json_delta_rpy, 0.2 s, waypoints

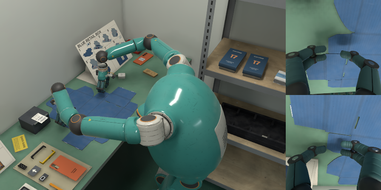R 531 -299 37, 0 6 -100, -1 100 6, 32, tips 0 -25 130, 12 24 130, -12 24 130. L 602 28 41, -1 -7 -100, -19 -98 7, 32, tips 0 25 130, 12 -24 131, -12 -24 131. Base. Camera -188 1023 1201, 26 -73 -63, -95 -33 -1

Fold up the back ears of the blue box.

{"right": {"position": {"x": -0.9, "y": -0.3, "z": -25.0}, "rotation": {"roll": 0.0, "pitch": -0.1, "yaw": 0.0}, "thumb": {"thumb_x": 0.0, "thumb_y": 0.2, "thumb_z": -0.1}, "index": {"index_x": 0.0, "index_y": 0.6, "index_z": 0.2}, "middle": {"middle_x": 0.0, "middle_y": 0.6, "middle_z": 0.2}}, "left": {"position": {"x": 0.7, "y": -1.9, "z": -28.0}, "rotation": {"roll": 0.0, "pitch": -0.1, "yaw": -0.2}, "thumb": {"thumb_x": 0.0, "thumb_y": -0.7, "thumb_z": -0.7}, "index": {"index_x": 0.0, "index_y": -0.1, "index_z": -0.1}, "middle": {"middle_x": 0.0, "middle_y": -0.1, "middle_z": -0.1}}}
